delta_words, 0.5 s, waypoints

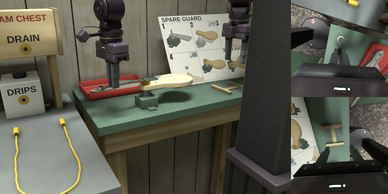R 319 202 924, 0 100 0, 42 0 -91, 64. L -98 227 730, 0 100 -1, -59 0 81, 12. Base. Camera 330, -1 35 94, 100 2 0

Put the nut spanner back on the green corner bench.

R left 1 up 1 near 1 L up 14 away 3 ccw 27 close 12 B499500500
